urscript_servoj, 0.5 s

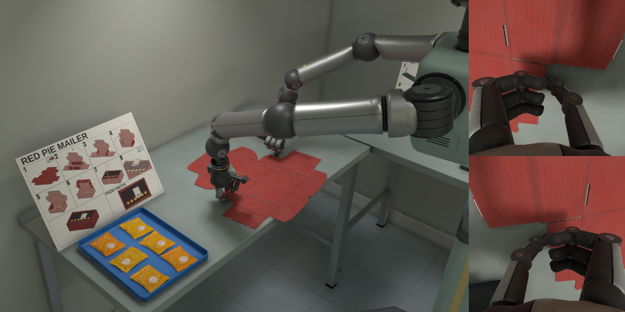R joints 82 15 -125 48 -45 27 44, 657 -163 17, 0 24 -97, -1 97 24, 0, tips 0 -1 145, 23 11 108, 0 11 108, -23 11 108. L joints 77 20 -112 46 -54 21 33, 656 198 17, 1 -24 -97, -2 97 -24, 0, tips 0 0 145, 23 -11 108, 0 -11 108, -23 -11 108. Torso joints 816. Base. Camera -124 1383 1051, 46 -72 -52, -84 -55 2
servoj([1.4236, 0.2673, -2.1872, 0.8421, -0.7908, 0.4772, 0.7738]) # right
rq_move(255) # right
set_thumb([0.000, -0.001, 0.145]) # right
set_index([0.023, 0.011, 0.108]) # right
set_middle([0.000, 0.011, 0.108]) # right
set_ring([-0.023, 0.011, 0.108]) # right
servoj([1.3476, 0.3542, -1.9536, 0.7987, -0.9503, 0.3586, 0.5841]) # left
rq_move(255) # left
set_thumb([0.000, 0.000, 0.145]) # left
set_index([0.023, -0.011, 0.108]) # left
set_middle([0.000, -0.011, 0.108]) # left
set_ring([-0.023, -0.011, 0.108]) # left
set_torso([0.816])
set_base([0.000, 0.000, 0.0000])

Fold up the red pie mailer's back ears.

servoj([1.4756, 0.2968, -2.1614, 0.9264, -0.8264, 0.4527, 0.7944]) # right
set_thumb([0.000, 0.000, 0.146]) # right
set_index([0.023, 0.011, 0.109]) # right
set_ring([-0.023, 0.011, 0.109]) # right
servoj([1.4086, 0.3849, -1.9742, 0.9028, -0.9546, 0.3532, 0.6475]) # left
set_thumb([0.000, 0.000, 0.146]) # left
set_middle([0.000, -0.012, 0.109]) # left
set_torso([0.815])
set_base([0.000, 0.000, -0.0002])
